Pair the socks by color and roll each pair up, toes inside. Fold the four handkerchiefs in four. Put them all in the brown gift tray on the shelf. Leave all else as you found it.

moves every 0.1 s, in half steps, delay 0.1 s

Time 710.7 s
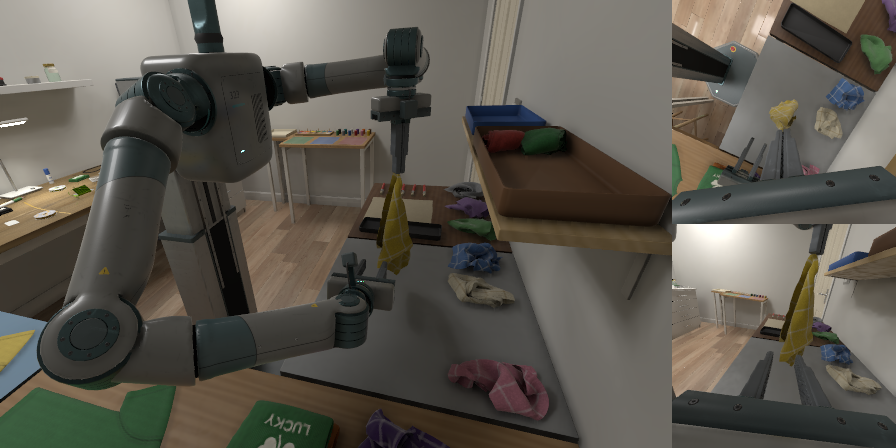C527 R517612411529525593596500471040e419575324 L536564439500600500595500531001e554509521

R497498508498504500500
R495498516498510500497
R492498531500516500500
R489496541500524500497
R485496549500530500500
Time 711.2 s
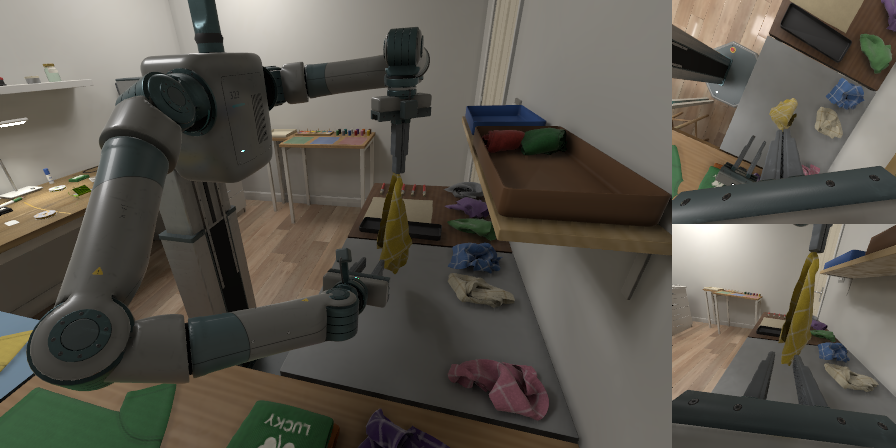C527 R516612415537526589593500462031e415575324 L536564438500600500595500530001e554509521

R484496551500532502497
R484496553500534502500
R488494551500532500497
R489494547500528500500
R493492539500522498500
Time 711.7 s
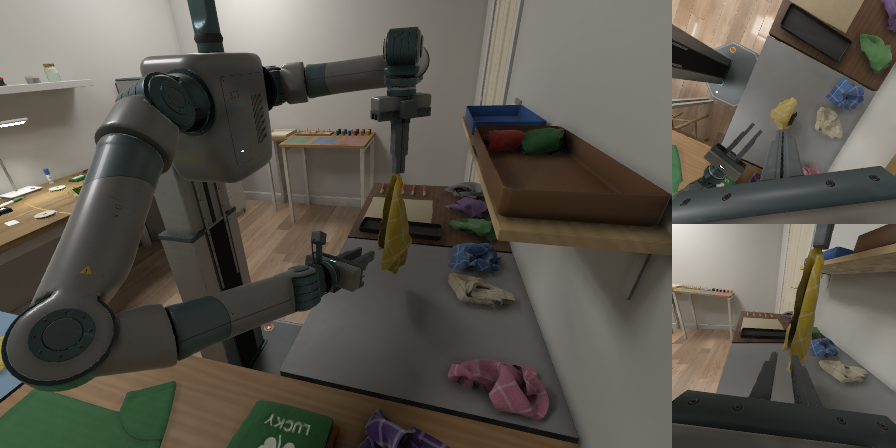C527 R514612425556526579582500442025e411572322 L535564439500600500595500530001e554509521

R494492532500518498500e582438472
R498496526500516500500e583448482
R502504528498518502500e576472497
R510506529498518502497e567494507
R518508529498516502500e559510516
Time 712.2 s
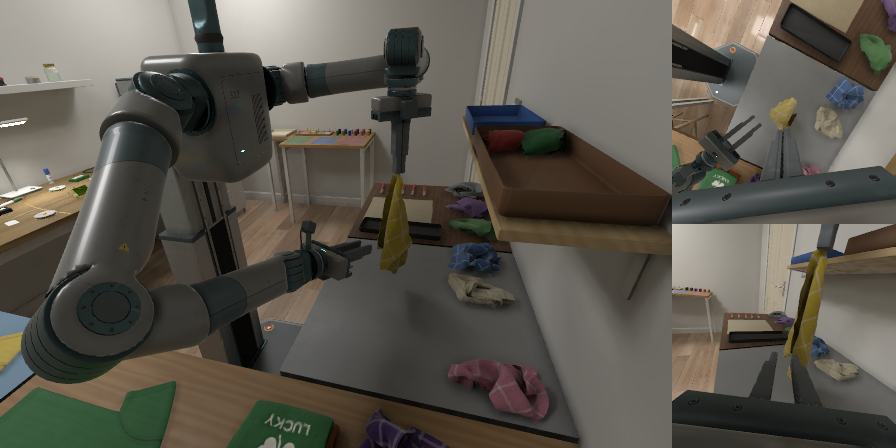C527 R514612432568526569571500430022e429561318 L536564438500600500595500530001e554509521

R524510526498516500500e552520520
R526510524500514500500
R524506522500512500500
R519504517500510500500
R511502513
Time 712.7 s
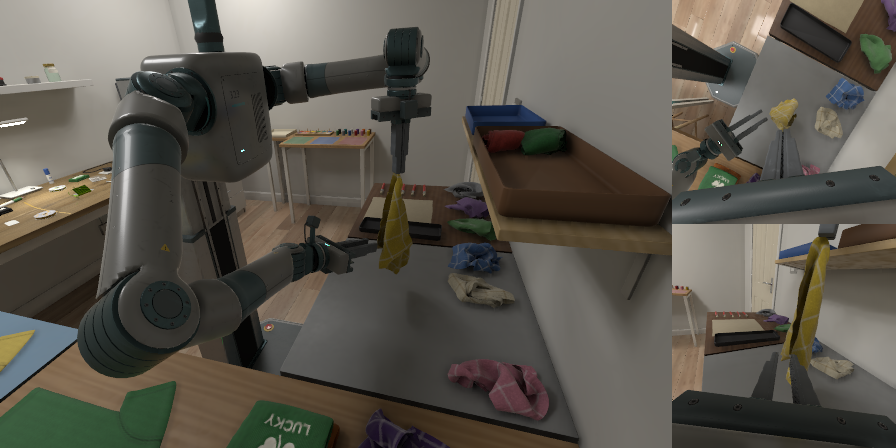C527 R519614437574526562564500423022e438566322 L536564439500600500595500530001e554509521

R505500508
hold
hold
R502498504
R507500508
R511500511500502500500
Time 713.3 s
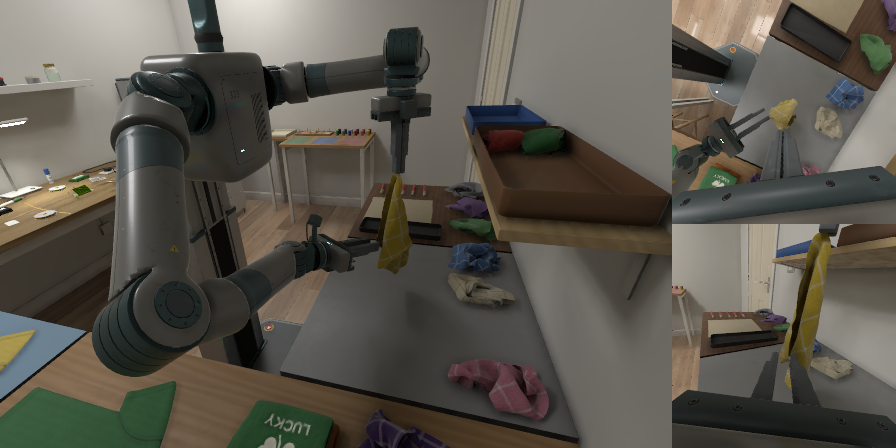C527 R520614438575526561563500422022e440567323 L535564438500600500595500530001e554509521

R513500513500502500496
R513500515
R511502517500500500496
R509502517
R509502517500500500495
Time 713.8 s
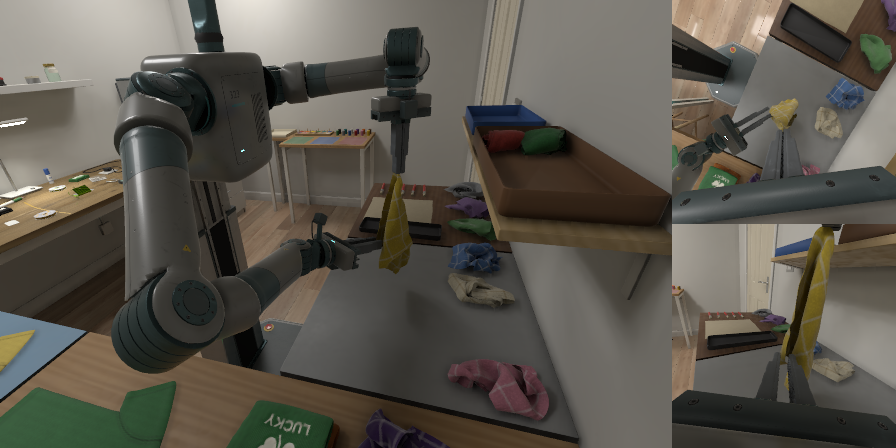C527 R523615440575526560562500422014e443569326 L536564439500600500595500530001e554509521

R507500516
R505500514500500500497
R503500510
R501500508498500500504
hold
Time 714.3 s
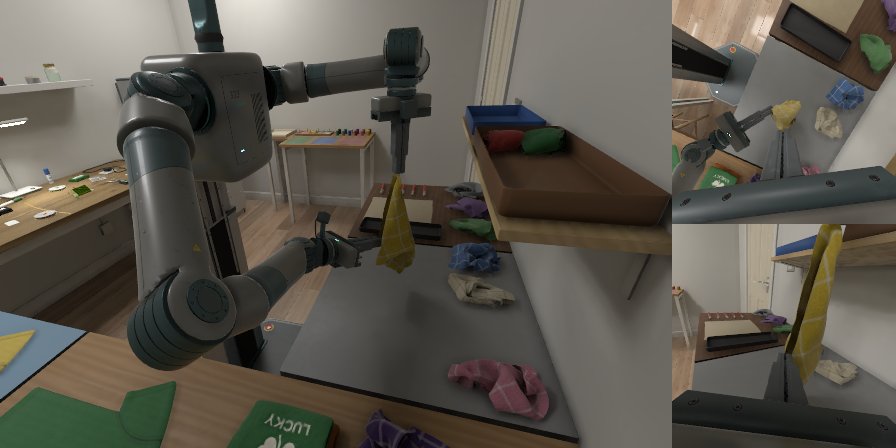C527 R525615443575526560562500422002e446570327 L536564439500600500595500530001e554509521

hold
hold
R498498502500500500495
hold
hold
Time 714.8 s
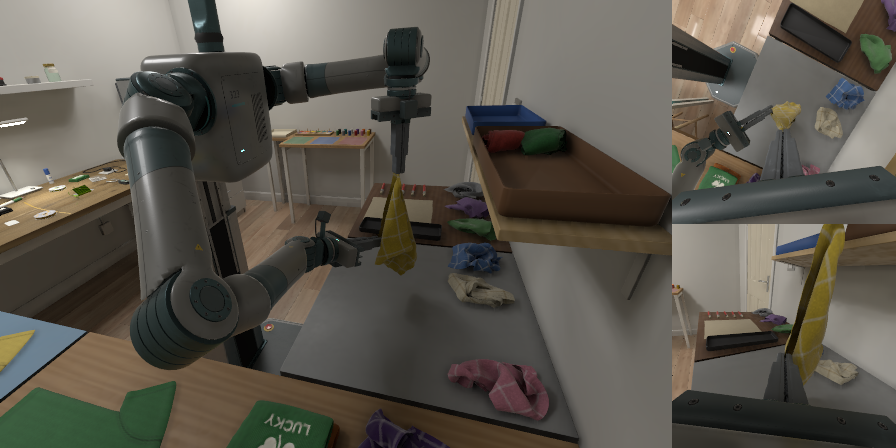C527 R525615443575527560562500422002e446570327 L536564439500600500595500530001e554509521

R498500504
hold
hold
hold
hold
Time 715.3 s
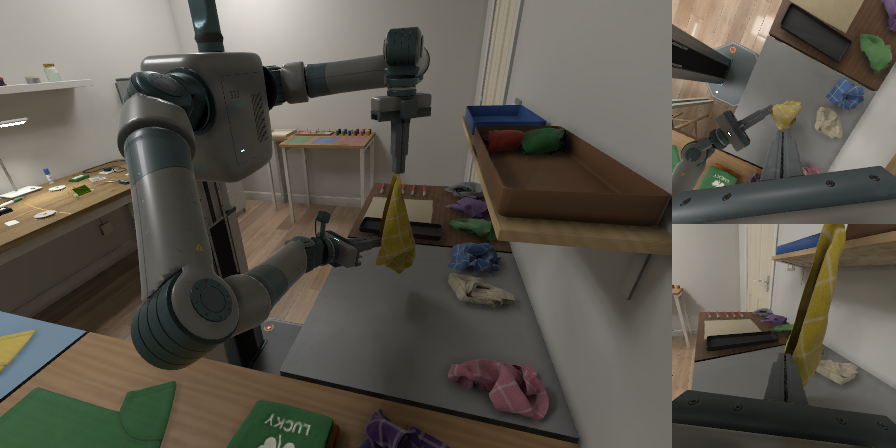C527 R525615443575527560562500422002e446570328 L536564439500600500595500530001e554509521

hold
hold
hold
hold
hold
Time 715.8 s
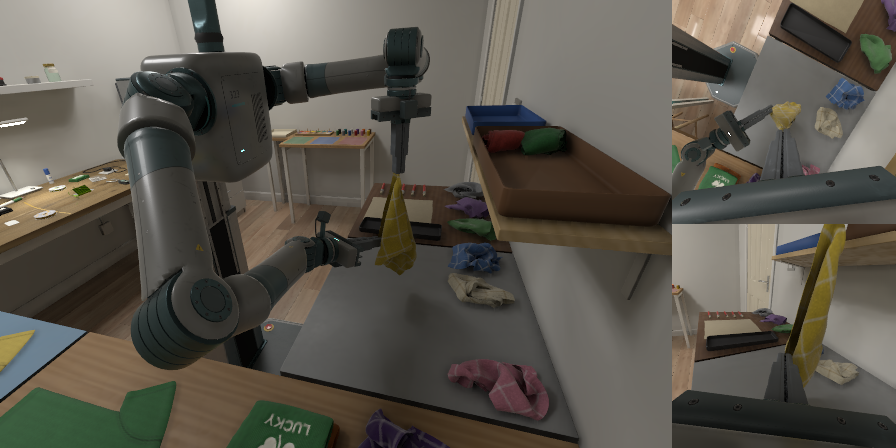C527 R525615443575527560562500422002e446570328 L536564439500600500595500530001e554509521

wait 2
R498496496500498498500 L498498502500494500500
R497494492500494498500 L498498502498486500500
R497492482500490500500 L500500500498474500500
R496490476502486500500 L500500498498464500500
R496486470502484500500 L500500498498458502500
